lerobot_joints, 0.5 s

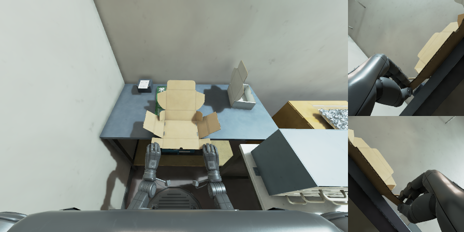R joints -24 2 -5 87 1 44 -21, 372 -191 20, 94 -13 -32, 34 28 89, 0, tips 17 37 124, 25 51 125, 4 50 125, -12 47 121, -28 49 110. L joints -21 0 -17 83 10 44 -34, 377 104 17, 94 9 -32, -34 30 -89, 0, tips 14 -39 123, 17 -53 125, 4 -51 124, -12 -49 121, -28 -49 110. Torso joints 396. Base. Head 0 50. Camera 65 0 664, 64 0 -76, 0 -100 0
{"right_j1.pos": -23.9, "right_j2.pos": 1.9, "right_j3.pos": -4.6, "right_j4.pos": 86.8, "right_j5.pos": 1.5, "right_j6.pos": 43.6, "right_j7.pos": -20.5, "right_grip.pos": 0, "right_thumb_x.pos": 16.9, "right_thumb_y.pos": 37.2, "right_thumb_z.pos": 123.8, "right_index_x.pos": 24.6, "right_index_y.pos": 50.6, "right_index_z.pos": 125.0, "right_middle_x.pos": 4.2, "right_middle_y.pos": 49.6, "right_middle_z.pos": 124.5, "right_ring_x.pos": -12.1, "right_ring_y.pos": 47.4, "right_ring_z.pos": 121.0, "right_little_x.pos": -27.5, "right_little_y.pos": 49.3, "right_little_z.pos": 109.6, "left_j1.pos": -20.6, "left_j2.pos": 0.0, "left_j3.pos": -16.6, "left_j4.pos": 83.4, "left_j5.pos": 10.4, "left_j6.pos": 44.0, "left_j7.pos": -34.4, "left_grip.pos": 0, "left_thumb_x.pos": 13.5, "left_thumb_y.pos": -39.1, "left_thumb_z.pos": 123.3, "left_index_x.pos": 17.0, "left_index_y.pos": -52.6, "left_index_z.pos": 125.0, "left_middle_x.pos": 3.7, "left_middle_y.pos": -51.4, "left_middle_z.pos": 124.3, "left_ring_x.pos": -11.7, "left_ring_y.pos": -48.7, "left_ring_z.pos": 120.9, "left_little_x.pos": -27.5, "left_little_y.pos": -49.4, "left_little_z.pos": 109.5, "t1.pos": 395.8, "forward.pos": 0.0, "left.pos": 0.0, "turn_left.pos": 0.0, "pan.pos": 0.0, "tilt.pos": 50.0}

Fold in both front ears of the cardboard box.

{"right_j1.pos": -26.0, "right_j2.pos": 1.6, "right_j3.pos": -4.3, "right_j4.pos": 92.7, "right_j5.pos": -8.3, "right_j6.pos": 36.5, "right_j7.pos": -33.9, "right_grip.pos": 1, "right_thumb_x.pos": 18.9, "right_thumb_y.pos": 66.2, "right_thumb_z.pos": 109.8, "right_index_x.pos": 19.6, "right_index_y.pos": 34.6, "right_index_z.pos": 117.0, "right_middle_x.pos": 4.7, "right_middle_y.pos": 43.1, "right_middle_z.pos": 120.8, "right_ring_x.pos": -12.2, "right_ring_y.pos": 45.5, "right_ring_z.pos": 120.1, "right_little_x.pos": -27.6, "right_little_y.pos": 50.0, "right_little_z.pos": 109.5, "left_j1.pos": -22.7, "left_j2.pos": -0.9, "left_j3.pos": -15.7, "left_j4.pos": 89.2, "left_j5.pos": 1.2, "left_j6.pos": 35.5, "left_j7.pos": -48.8, "left_grip.pos": 0, "left_thumb_x.pos": 19.4, "left_thumb_y.pos": -67.1, "left_thumb_z.pos": 110.3, "left_index_x.pos": 19.9, "left_index_y.pos": -34.7, "left_index_z.pos": 117.0, "left_middle_x.pos": 4.6, "left_middle_y.pos": -46.5, "left_middle_z.pos": 121.9, "left_ring_x.pos": -11.9, "left_ring_y.pos": -46.8, "left_ring_z.pos": 119.8, "left_little_x.pos": -27.6, "left_little_y.pos": -50.1, "left_little_z.pos": 109.5, "t1.pos": 395.8, "forward.pos": 0.0, "left.pos": 0.1, "turn_left.pos": 0.0, "pan.pos": 0.0, "tilt.pos": 50.0}
